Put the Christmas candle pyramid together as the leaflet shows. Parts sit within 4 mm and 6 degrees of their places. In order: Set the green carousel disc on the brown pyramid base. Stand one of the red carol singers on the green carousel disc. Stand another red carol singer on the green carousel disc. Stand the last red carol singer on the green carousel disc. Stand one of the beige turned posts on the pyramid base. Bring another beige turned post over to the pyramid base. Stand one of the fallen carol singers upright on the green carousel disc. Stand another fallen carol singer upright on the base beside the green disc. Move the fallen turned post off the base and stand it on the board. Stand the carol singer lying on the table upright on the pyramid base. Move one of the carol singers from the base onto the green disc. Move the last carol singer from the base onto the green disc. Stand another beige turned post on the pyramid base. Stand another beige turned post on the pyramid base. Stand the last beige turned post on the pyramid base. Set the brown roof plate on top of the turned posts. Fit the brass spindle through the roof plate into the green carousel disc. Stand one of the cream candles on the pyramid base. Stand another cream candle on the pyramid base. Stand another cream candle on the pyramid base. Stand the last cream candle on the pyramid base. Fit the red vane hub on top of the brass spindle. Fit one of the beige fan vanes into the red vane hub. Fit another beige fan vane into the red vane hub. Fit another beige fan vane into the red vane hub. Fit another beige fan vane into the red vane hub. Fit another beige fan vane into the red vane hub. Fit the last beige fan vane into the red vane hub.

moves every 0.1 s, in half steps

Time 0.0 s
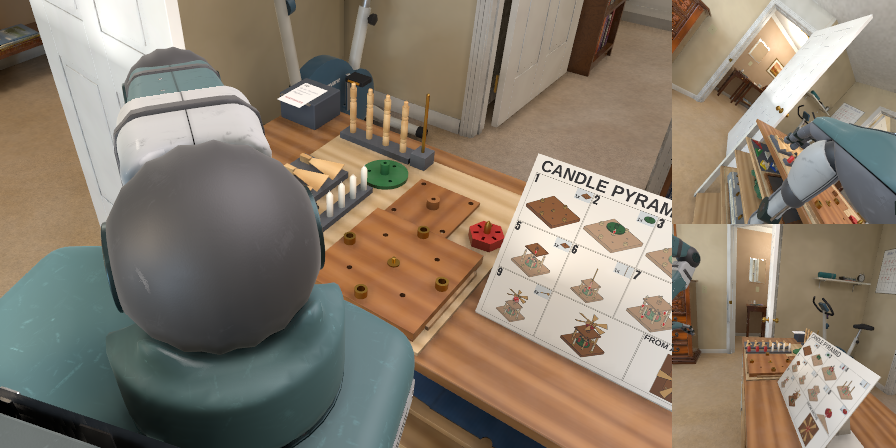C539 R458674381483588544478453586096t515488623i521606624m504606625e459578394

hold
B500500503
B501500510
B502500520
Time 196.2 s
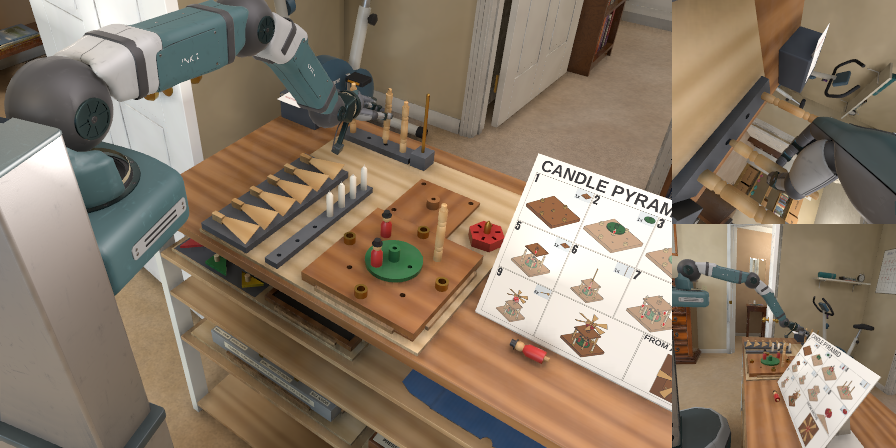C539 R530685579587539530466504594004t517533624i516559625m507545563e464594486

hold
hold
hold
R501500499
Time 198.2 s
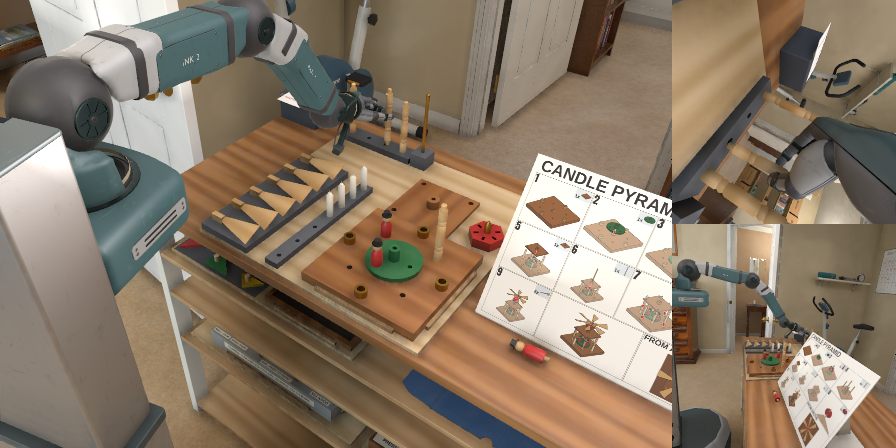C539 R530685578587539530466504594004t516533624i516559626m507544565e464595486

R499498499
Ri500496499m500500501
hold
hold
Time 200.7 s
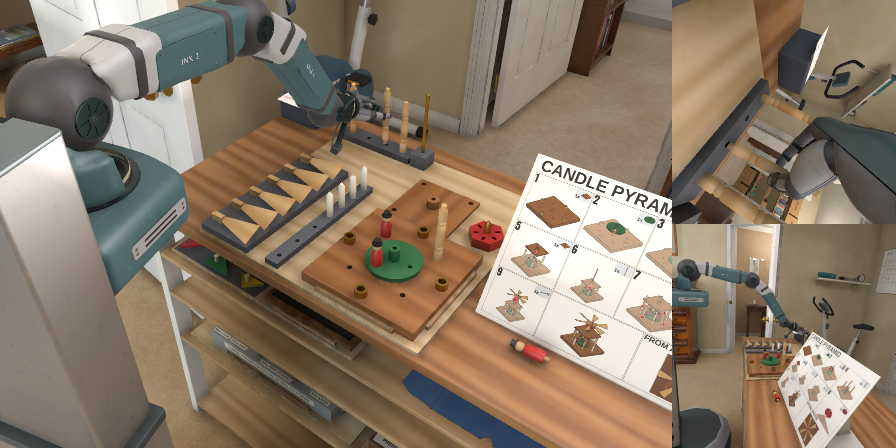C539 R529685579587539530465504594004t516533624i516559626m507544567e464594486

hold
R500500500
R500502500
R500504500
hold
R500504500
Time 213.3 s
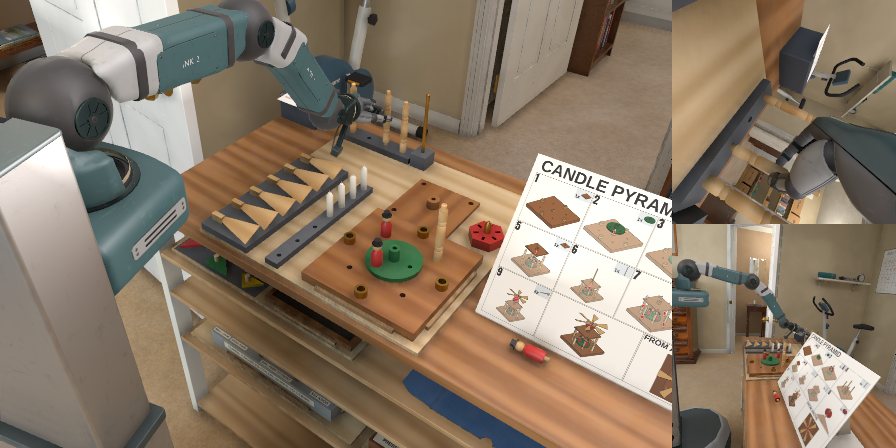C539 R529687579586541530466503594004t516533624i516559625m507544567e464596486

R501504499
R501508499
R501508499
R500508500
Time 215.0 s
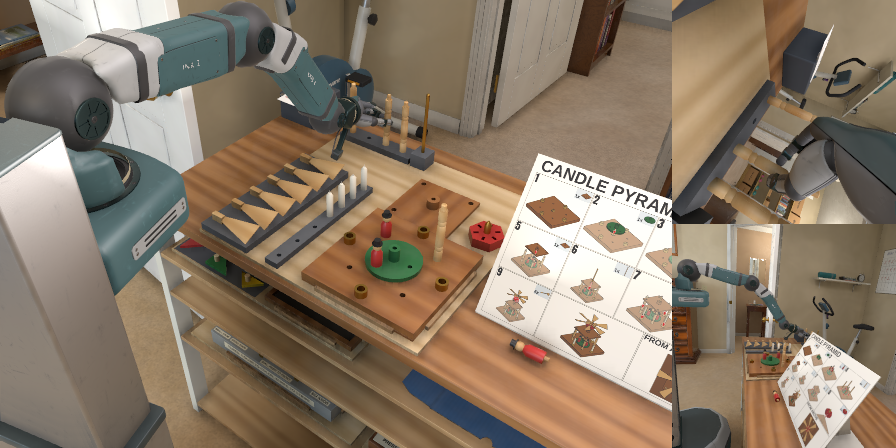C539 R529689579586541530466503594008t516530624i516562626m507544567e464598486

Rm500499503
Rt499497500i499505500m500498504
Rt500499500m499499504
hold
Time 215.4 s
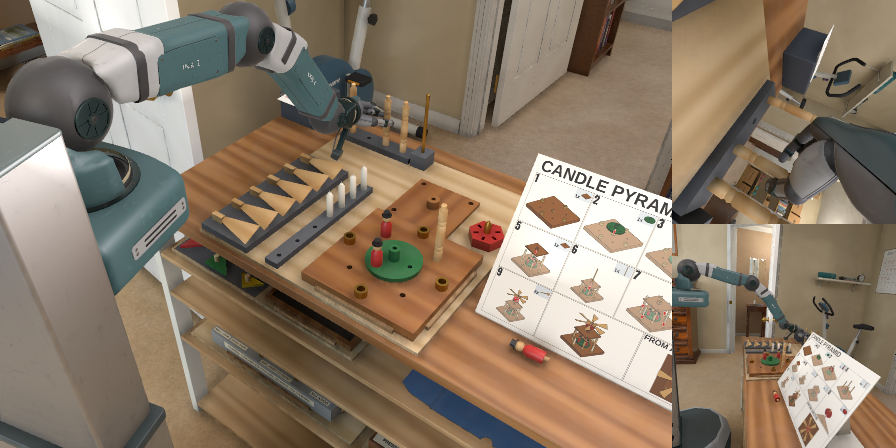C539 R529689579586541530466503594015t515525624i515569626m506542571e464598486

Rm500500502
Rm500501502
hold
hold
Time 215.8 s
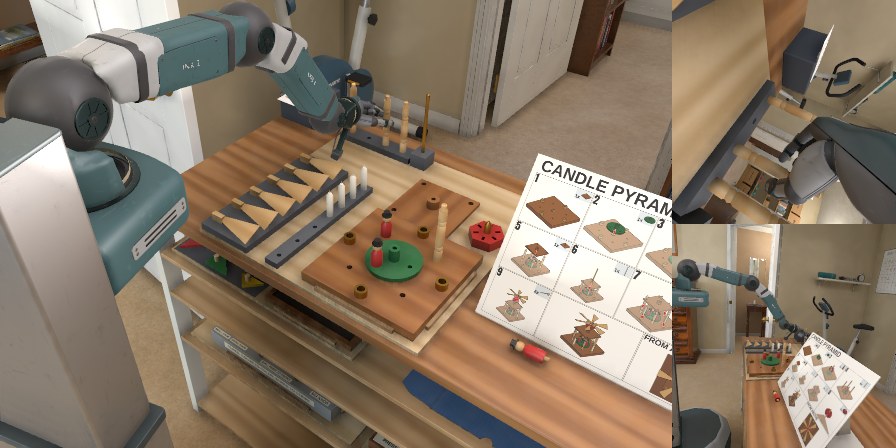C539 R529689579586541530466503594016t515525624i515569626m506543573e464598486

hold
R500488500t500489500i500511499
R500472500t500477500i500523499
R500452500t500470501i500529500
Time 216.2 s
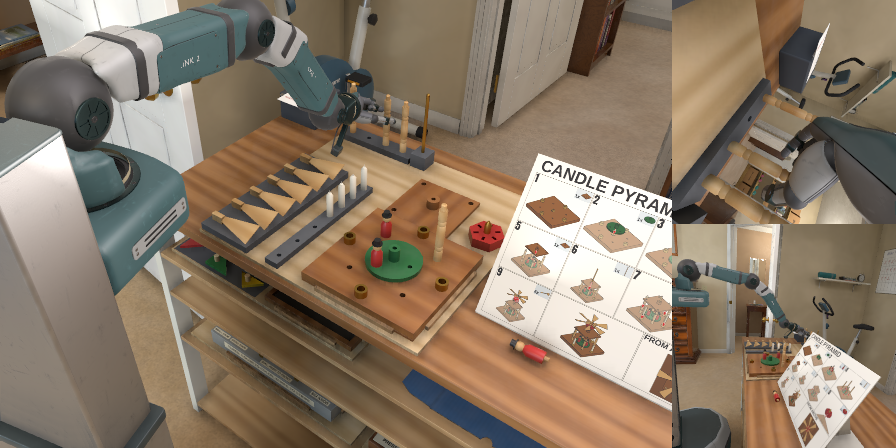C539 R529685579586541530466503594038t515511625i515585626m506543574e464596486

R501438499t500475499i500524499
R501424499t500483498
R503418494i500506498
R508424477500504503500t500496499
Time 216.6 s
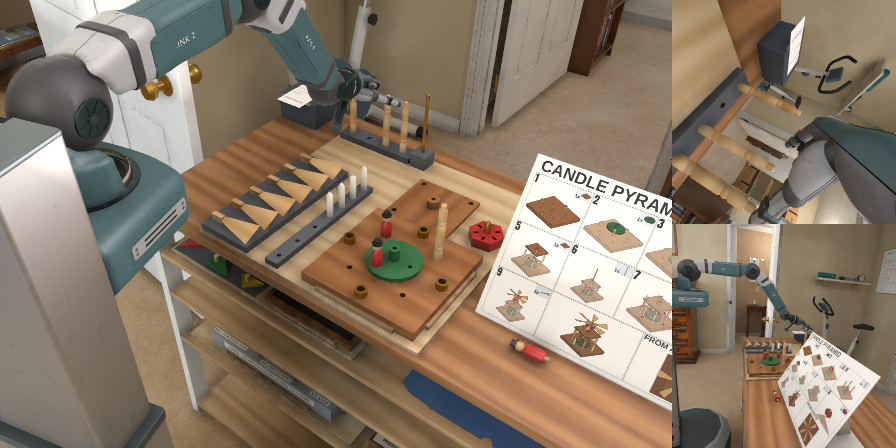C539 R529670578587541529467503594068t515489623i515601625m506543574e464581485

R514440450500508506500
R522458422500510506500
R527472402499514507500
R531482392499516507500
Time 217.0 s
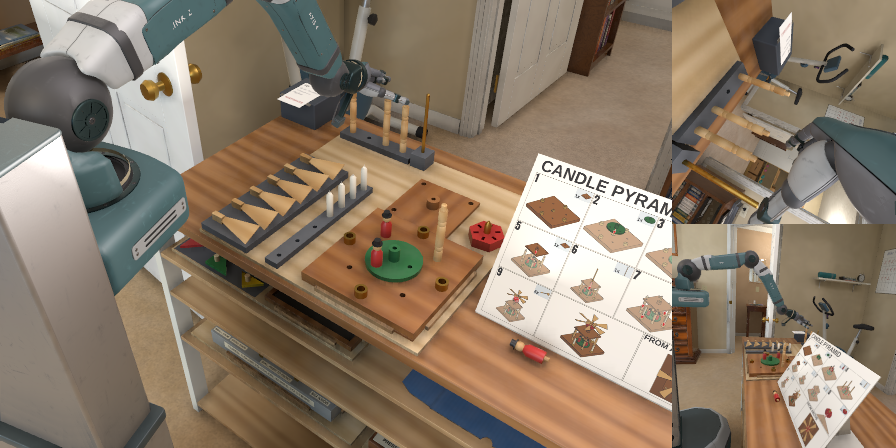C539 R533662561587545522474502597070t515488623i515602625m506543574e466565480

R531488389499516507500
R529494387499518507500
R531496386500518508500
R529498385500520508500
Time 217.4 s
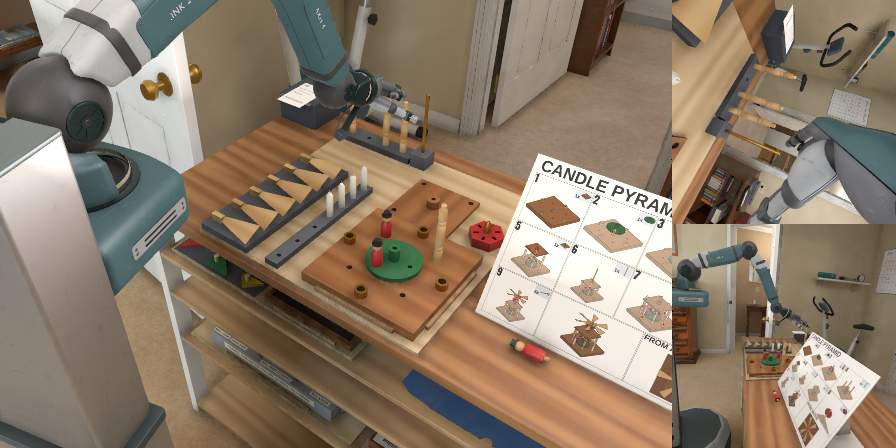C539 R539661538586549512486500599070t515488623i515602625m506543574e470555472

R526500385500520508500
R525504386502520507500
R525504386502520507500
R525506386502520507500
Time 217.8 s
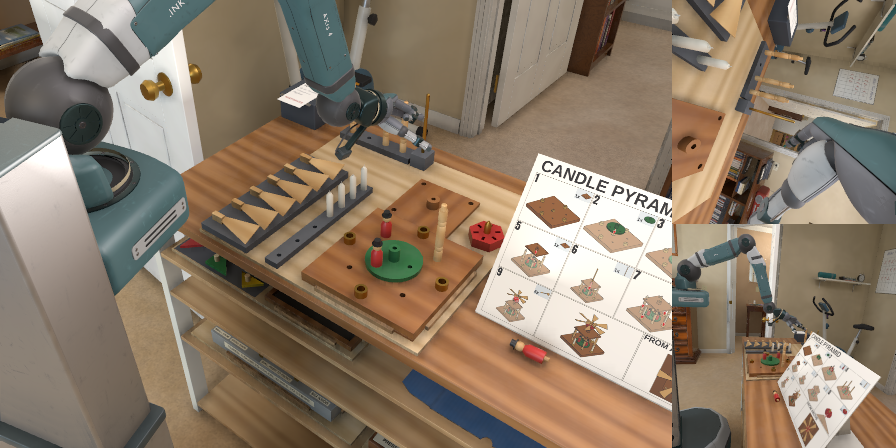C539 R543661515584554501500499600070t515488623i515602625m506543574e475549464

R523508385502522507500
R521510385502522507500
R521510385502522507500
R521512385502524507500
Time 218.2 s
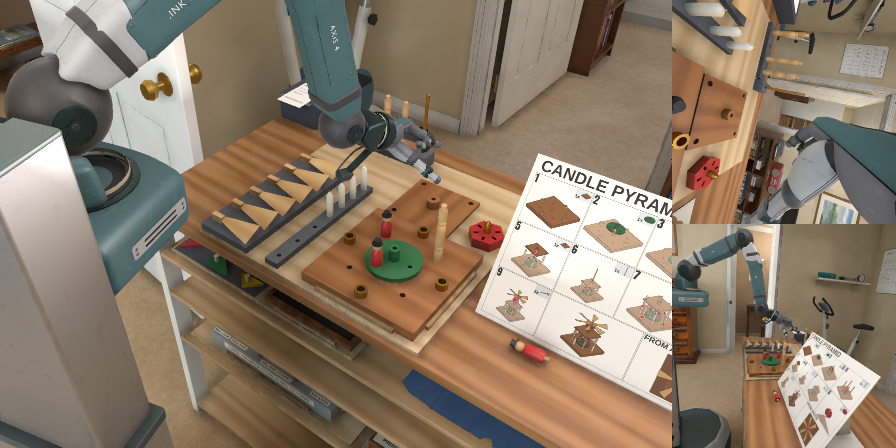C539 R546663492580558488516498599070t515488623i515602625m506543574e480546455

R523516385502524507500
R526518387502524507500
R528520389502526507500
R531522389503526506500
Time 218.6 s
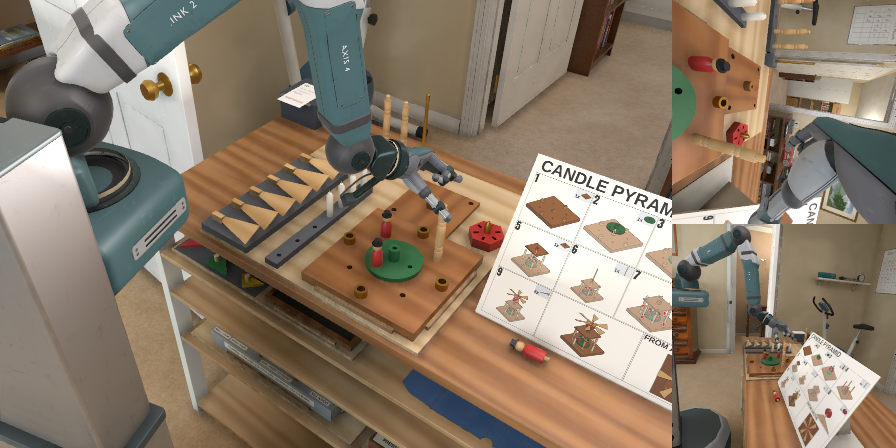C539 R551667469574563476533497594070t515488623i515602625m506543574e485546446

R534526389502526507500
R536530391503526508500
R541530393503528508500
R544534395503526508500
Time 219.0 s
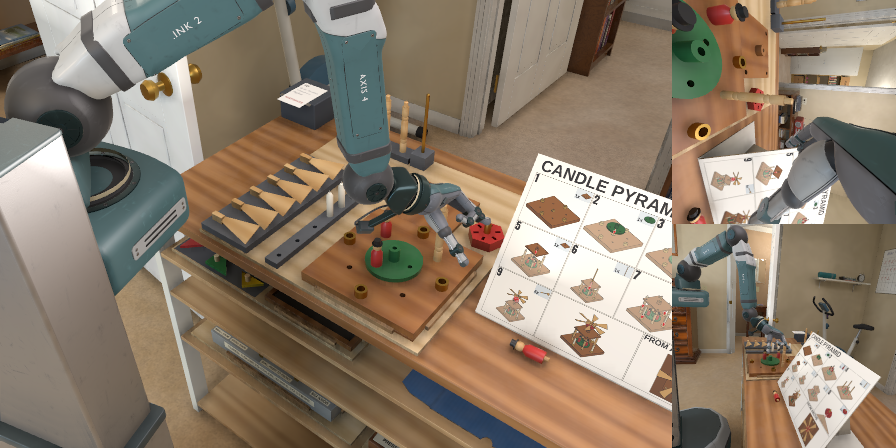C539 R558674447565567464550497586070t515488623i515602625m506543574e492550435

R545538397503526508500
R545540400503526508500
R545544402503524508500
R545550405504524507500
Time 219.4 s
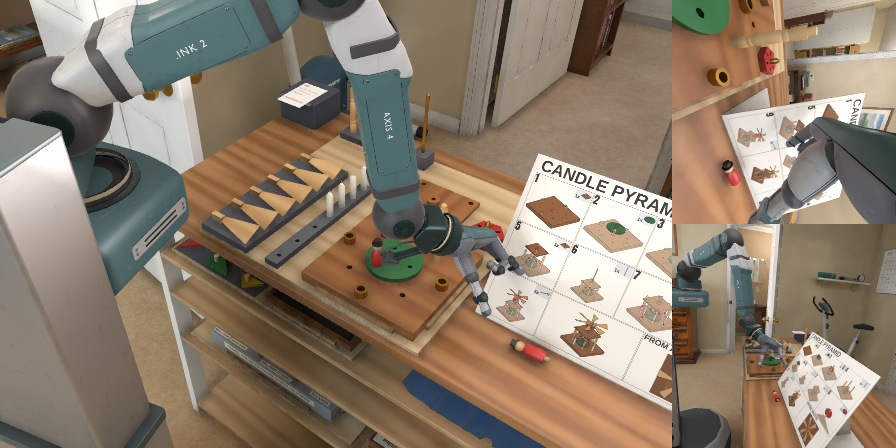C539 R567683426553572456565499576070t515488623i515602625m506543574e498557424

R543556411504522507500
R533560430503516506500
R521560451502510504500
R511546474501506501500
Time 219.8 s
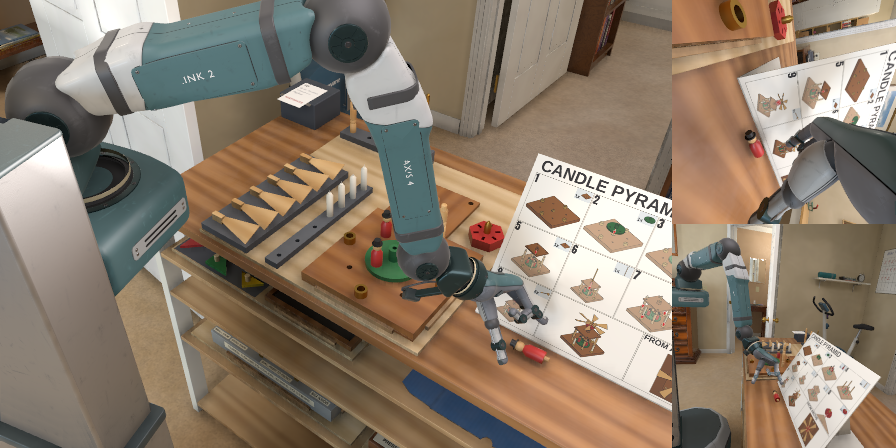C539 R573695413546575452573500569070t515488623i515602625m506543574e502568416

R503530491500502500500
R500514500
R499506501
hold
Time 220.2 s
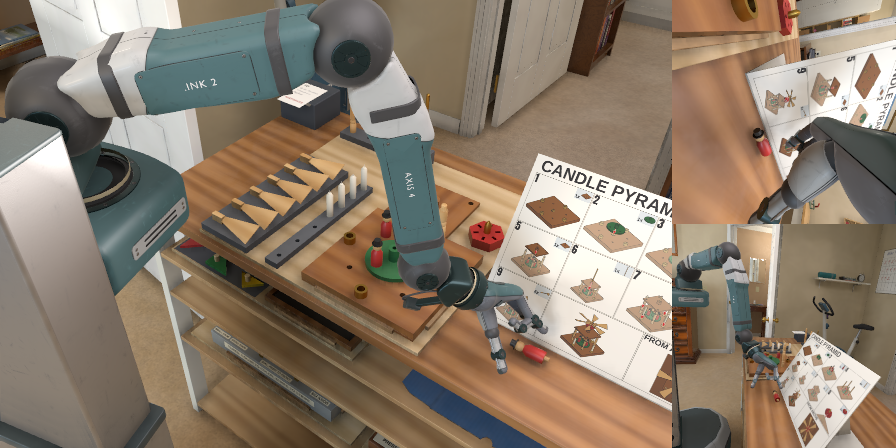C539 R573698413546575452573500568070t515488623i515602625m506543574e503572416

R500500500
hold
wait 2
R503514503
R503528506
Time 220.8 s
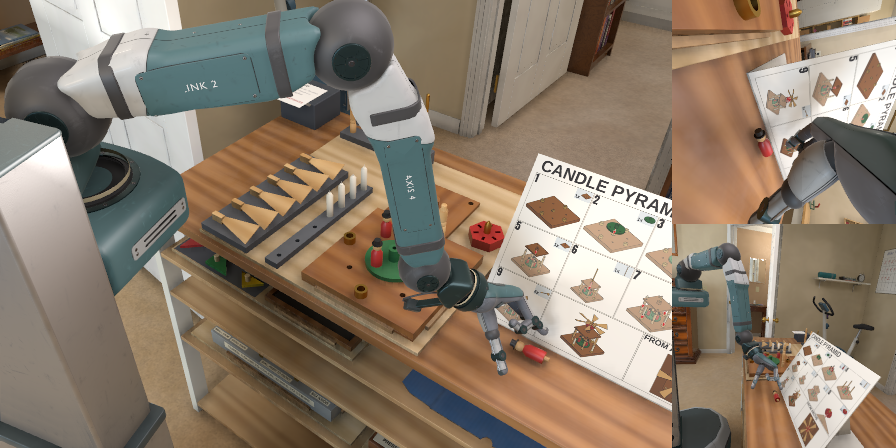C539 R574700413546575452573500568070t515488623i515602625m506543574e504573416

R504534507500498500500
R506532505499498499500
R503528503
R500520503
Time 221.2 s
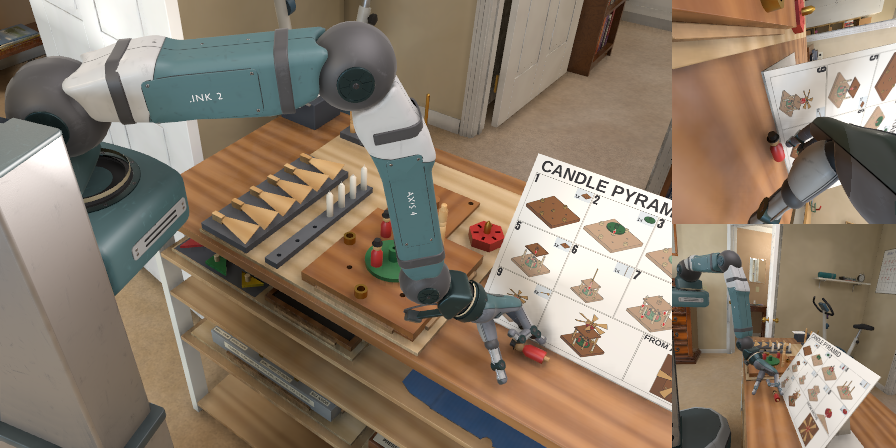C539 R575706414546574452572500569070t515488623i515602625m506543574e505580416

R499516501
R500512500
R500510500
hold
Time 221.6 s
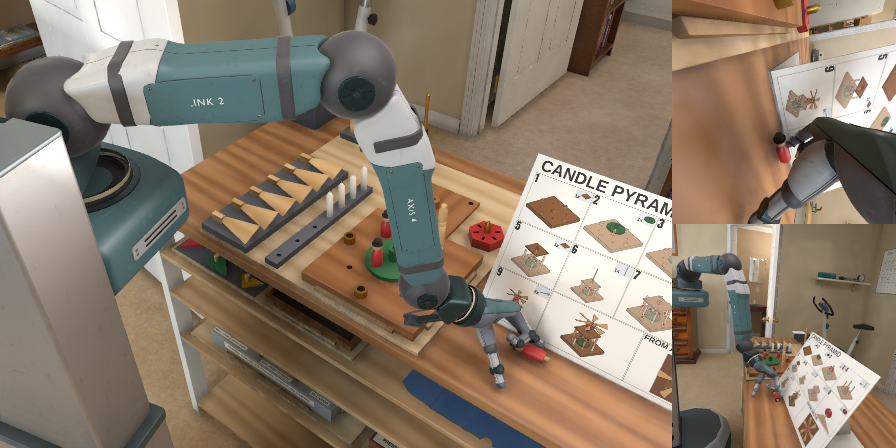C539 R575709414546574452572500569070t515488623i515602625m506543574e505582416

hold
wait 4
Rt500511501i500488500
hold
Rt500514501i500488500
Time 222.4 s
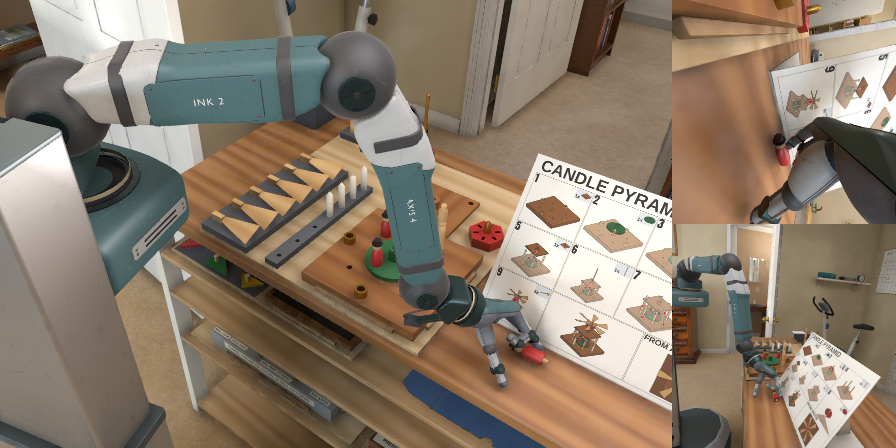C539 R575708414547574452572500569057t515496624i515592626m506543574e505583416

Rt500512500i500489500
Rt500512500i500487500
Rt500512500i500488500
Rt500512500i500488500
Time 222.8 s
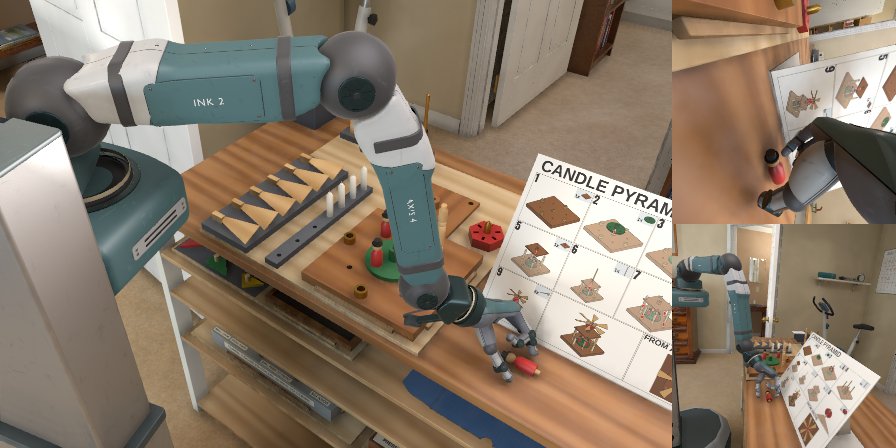C539 R575708414547574452572500569036t515510624i515579625m506543574e505583416

Rt500511500i500495500
Rt500509500i500495500
Rt500499500i500497500
Rt500502499i501491499m500500499
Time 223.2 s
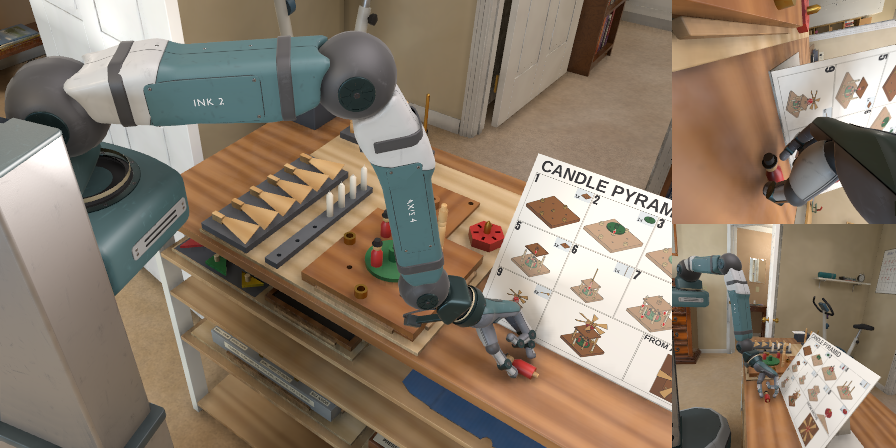C539 R575708414547574452572500569022t515521625i515572625m506543574e505583416

Rt500501500i500499500m500500501
Rt500506499i500496499m500500499
Rt500503500i500502500m500500501
Ri500498500
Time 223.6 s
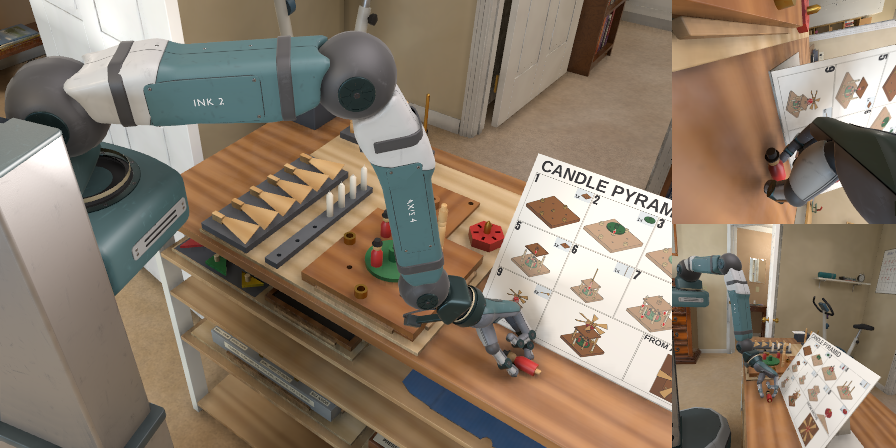C539 R575708414547574452572500569017t515523624i515568625m506543573e505583416

Rt500498501i500502501
Rt500503500i500497500m500501500
Rt500501500i500501500
hold
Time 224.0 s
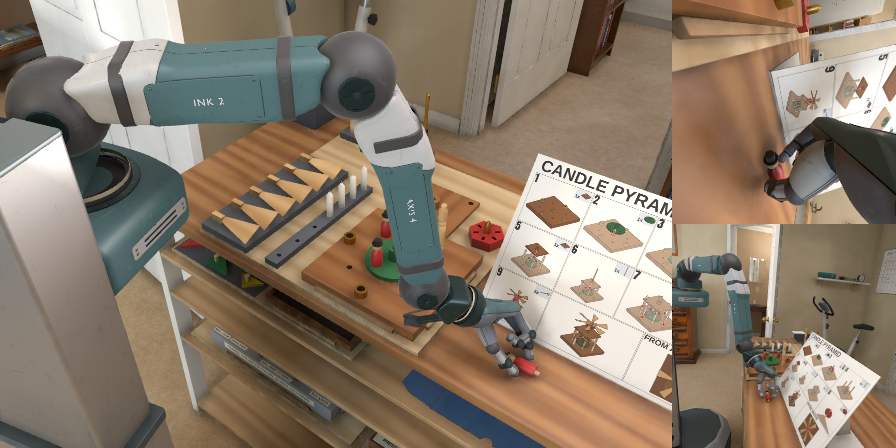C539 R575708414547574452572500569016t515524624i516568625m506544574e505583416

hold
hold
hold
Rm500499500
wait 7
R503502497496498496500
R504504496493494493500
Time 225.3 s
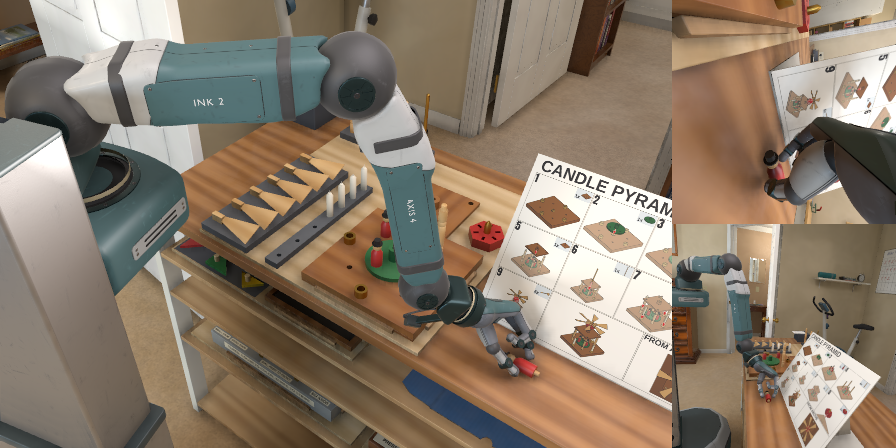C539 R575709414547573451572500570017t515524624i516569625m506543574e505583416

R505504494490494493500
R505502494491494495500
R503502494494496495500
R500502497497498497500
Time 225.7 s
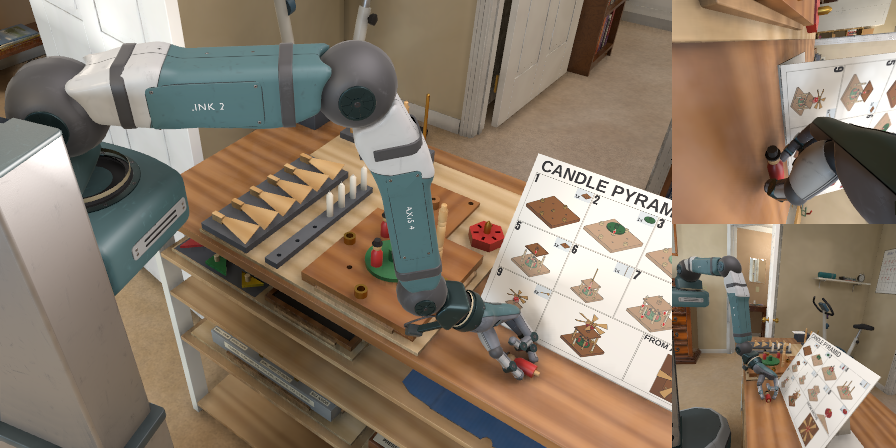C539 R576709413552568449569501572017t515524624i516569625m506543574e505585416

hold
hold
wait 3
Rt500505500i500496500
hold
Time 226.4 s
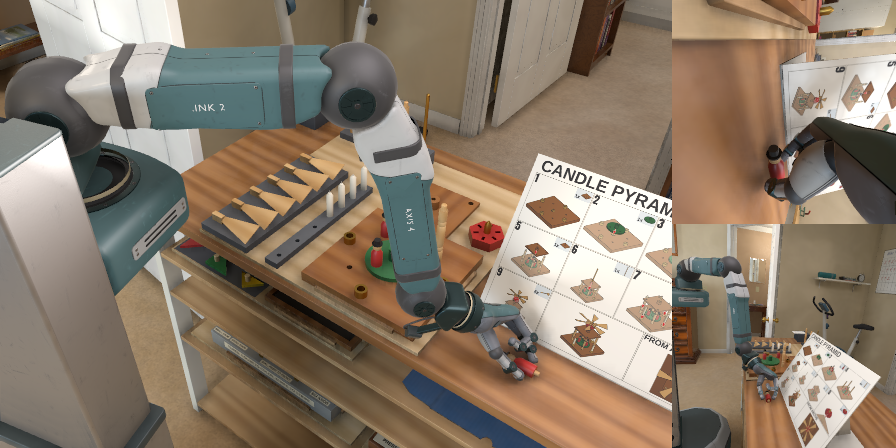C539 R576709412553568449569501572014t515526624i516568625m506543574e505586416

Ri500496500
Rt500504500i500496500
Rt500504500i500496500
Ri500495500
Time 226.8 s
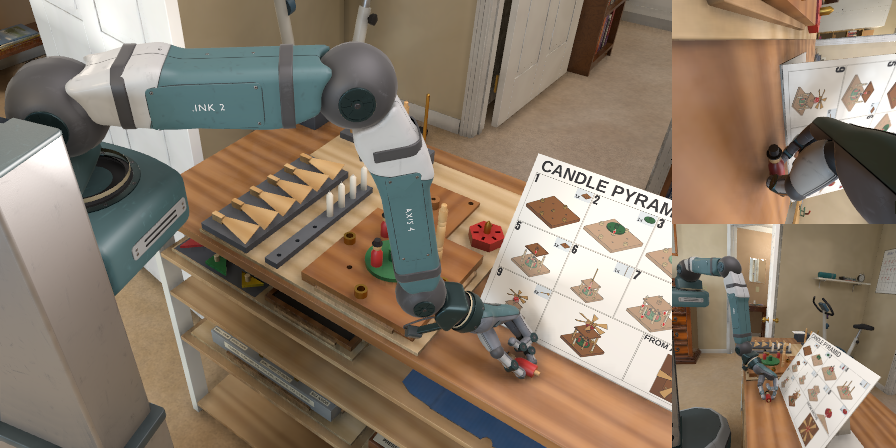C539 R576709412553568449569501572009t515530625i516564626m506543574e505586416

Rt500502499i500497499
Rt500505498i500494498m500500498
Rt500508497i501492497m500500497
Rm500500497
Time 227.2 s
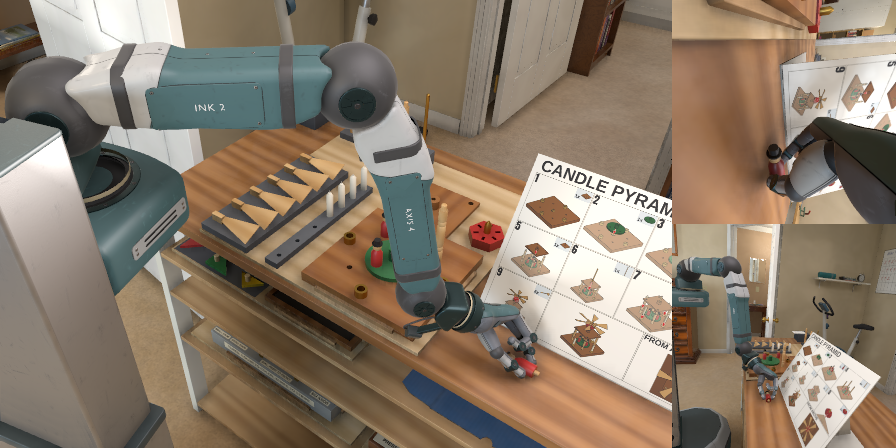C539 R576709412553568449569501572008t515530624i515563625m506543572e505586416

Rt500509498i501492498m500500497
Rt501509498m500500497
Rm500500497
Rt501508498m500500497
hold
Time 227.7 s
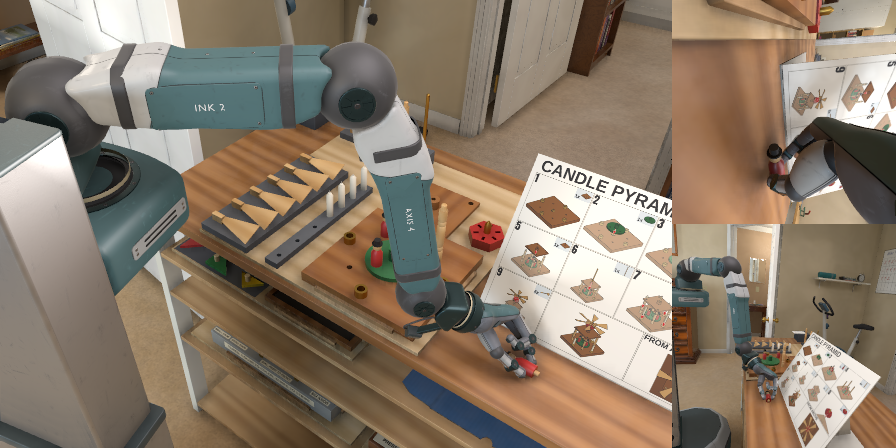C539 R576709412553568449569501572007t515531624i515563625m507543568e505586416

R500494500m500500497
R500482500
R500474500m500500497
R500474500
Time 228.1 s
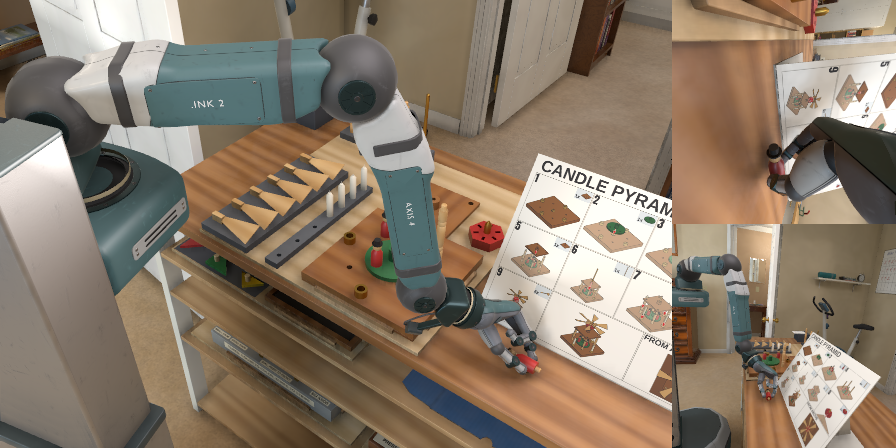C539 R576706412553568449569501572007t515531624i515563625m507544565e505583416

R500478500
R500488500m500501499
R501494499
hold
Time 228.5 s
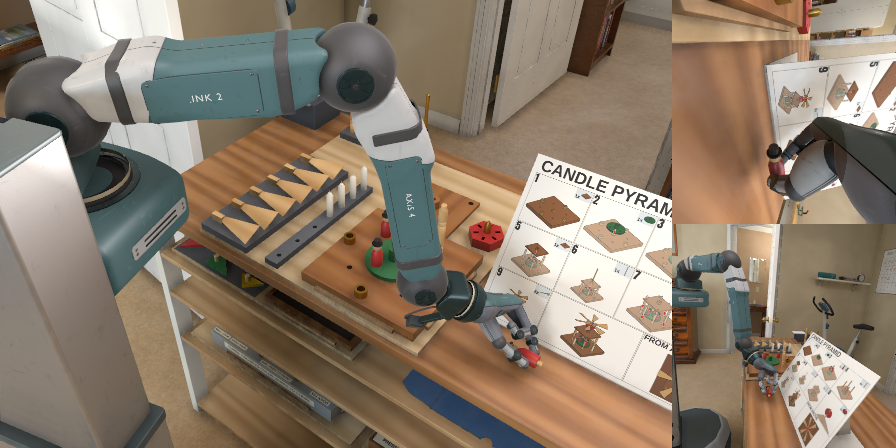C539 R576703412553568449569501572008t515531624i515563625m507544563e505580416

hold
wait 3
R500476500
R499452501
R492436506510506501500
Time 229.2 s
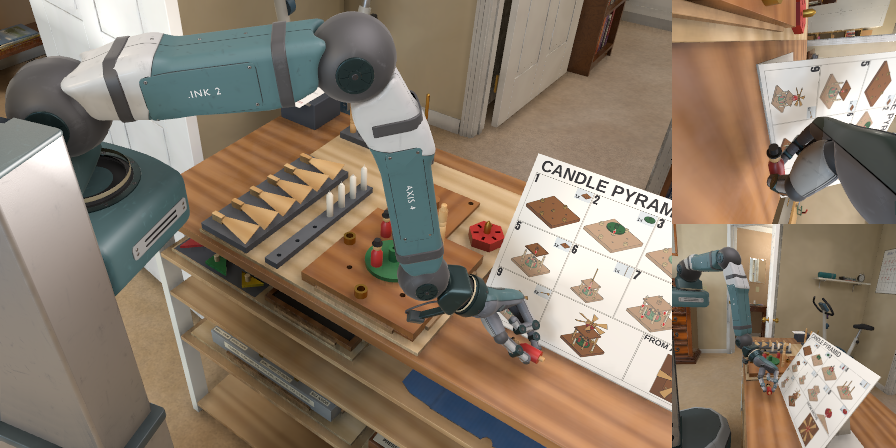C539 R576698412553568449569501572008t515531624i515563625m507544563e504575416

R485438510521514501500
R482442513528518502500
R479448513533520503500
R478454515533520503500
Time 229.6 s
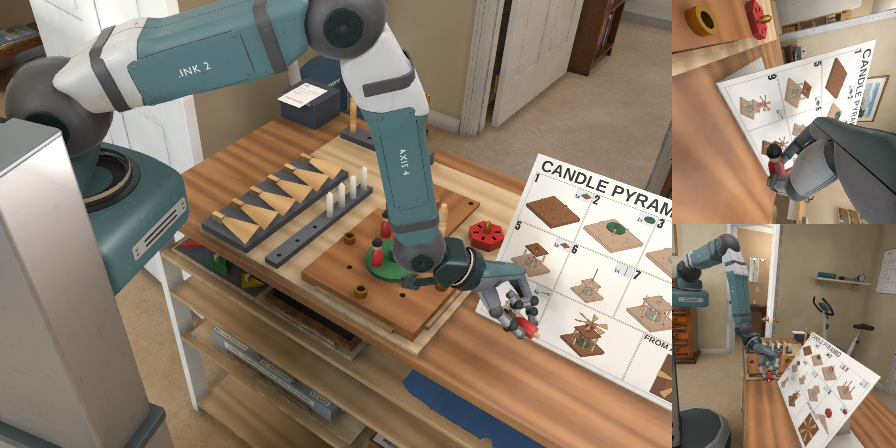C539 R572687415546577457577489563008t515531624i515563625m507544563e501563416

R478458515533520503500
R476462516533520503500
R476464516533520503500
R472466518533520503500
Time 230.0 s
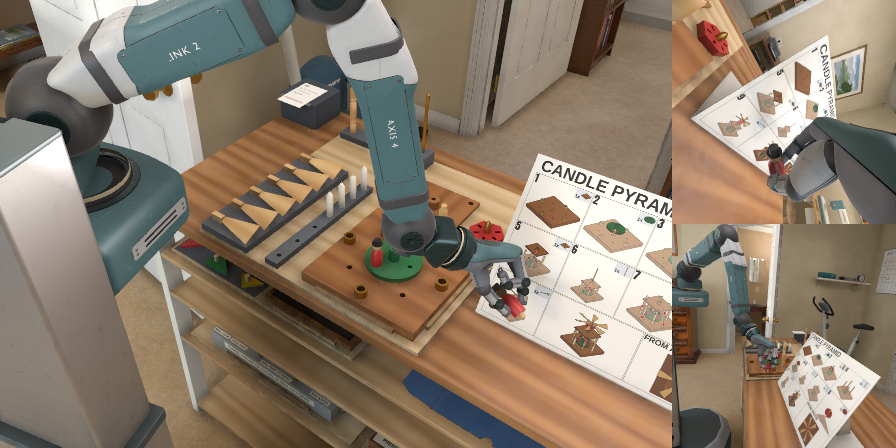C539 R567679419539587470585478548008t515531624i515563625m507544563e497554417

R471470519534520505500
R469474521534520505500
R471480522533520506500
R467484524533520506500
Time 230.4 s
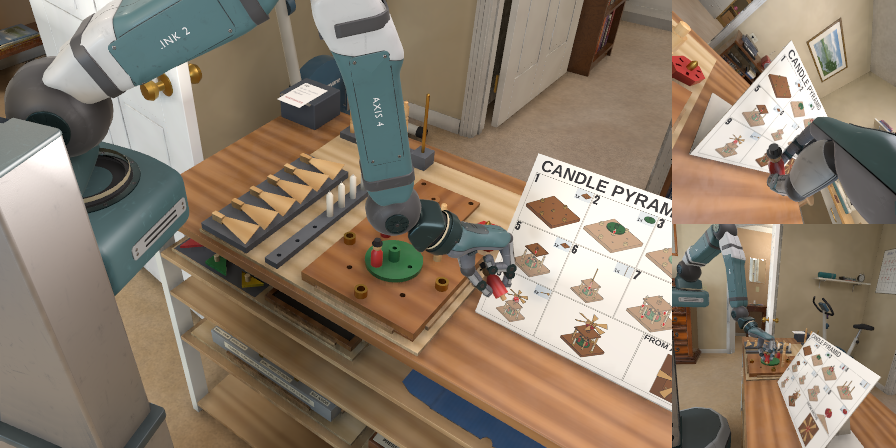C539 R561674424533593486592472528008t515531624i515563625m507544563e494547418

R465486525533520503500
R463490525533520503500
R463492528533520506500
R461496529533518506500
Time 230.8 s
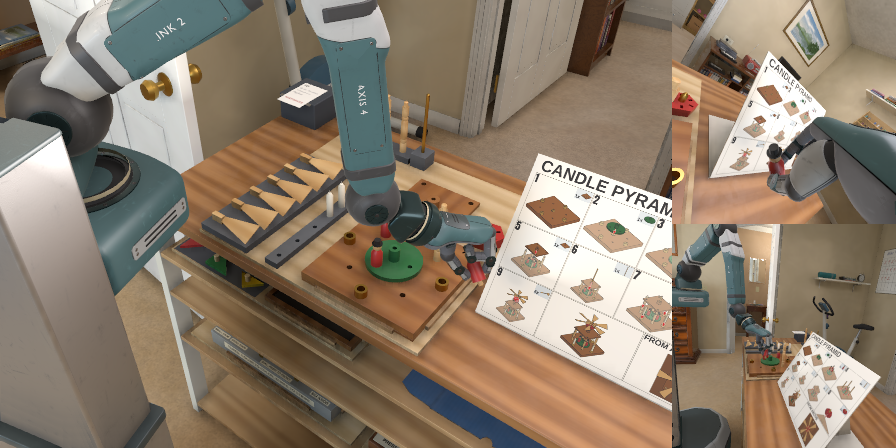C539 R553672430529596504595471508008t515531624i515563625m507544563e491544420

R461498529533518506500
R461502527533520506500
R461506527533520506500
R463512525533520506500
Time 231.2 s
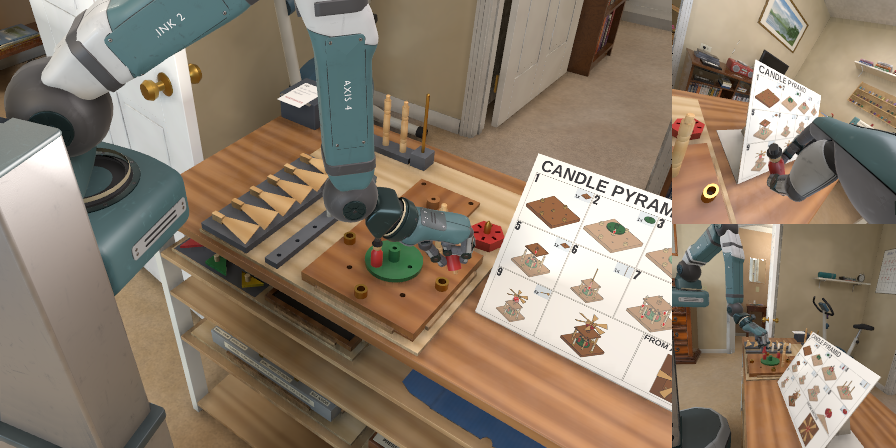C539 R545672436527594522596475488008t515531624i515563625m507544563e491543423

R465516525533520509500
R465522522533520509500
R465526522531520508500
R467532521531520508500t500508498i502491497m500501500
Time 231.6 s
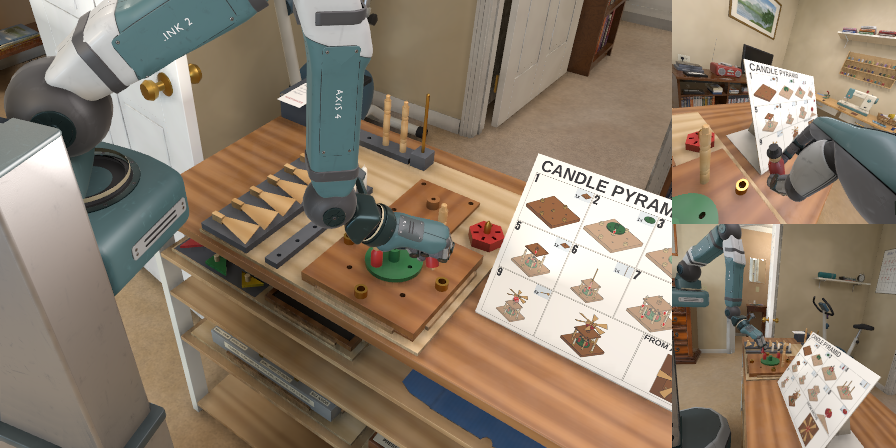C539 R538676442526588540594485470008t515531624i515563625m507544563e493547426

R469536518531520508500
R471542516531520508500
R471546516531520508500
R475552515529518508500
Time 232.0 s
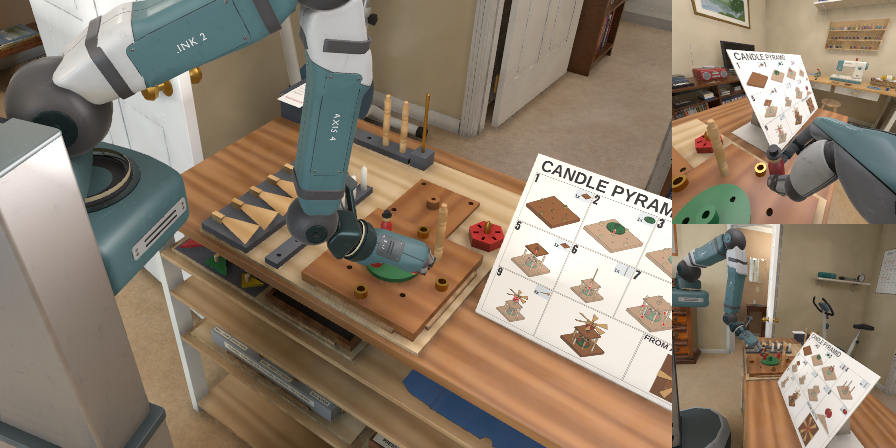C539 R531684446529579555589499454008t515531624i516563625m507545563e497557429

R479556513523514508500
R487552507513508504500
R496544502
R500528500
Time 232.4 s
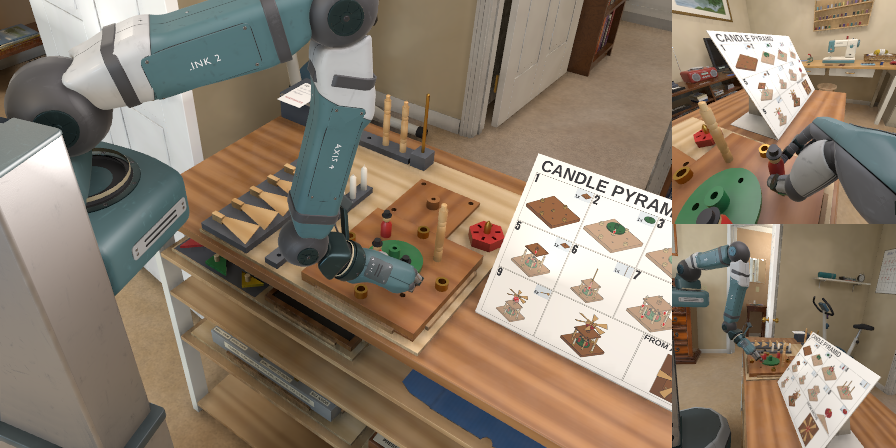C539 R529694448530573561586507449008t515531624i516563625m507545563e500568432

R500512500500500500500
hold
hold
hold
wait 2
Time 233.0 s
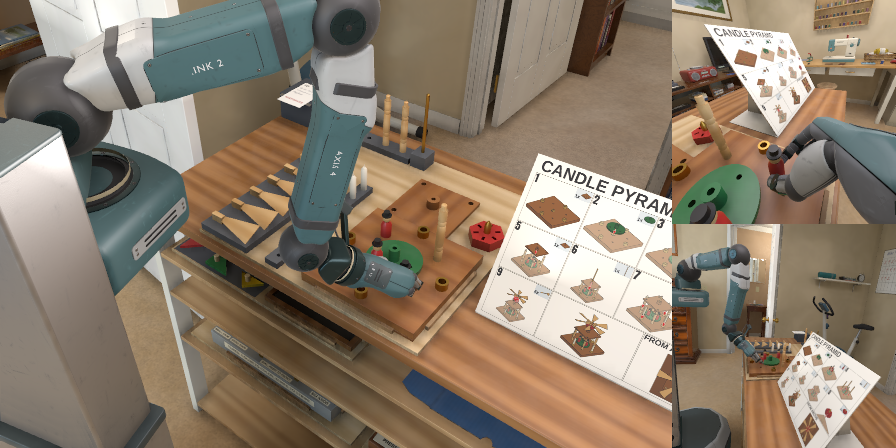C539 R529696448530573561586507449008t515531624i516563625m507545563e501570432

R500506500500502503500
R501512499502502504500
R501516499502502504500
R499516499502502504500
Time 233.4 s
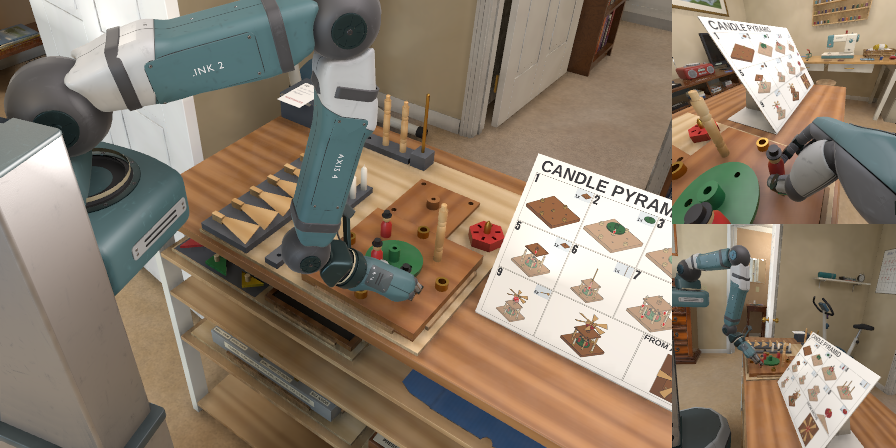C539 R529698448529574561585510448008t515531624i516563625m507545563e501571432

R499512499
R500508500
R501506499499500501500
R500506500
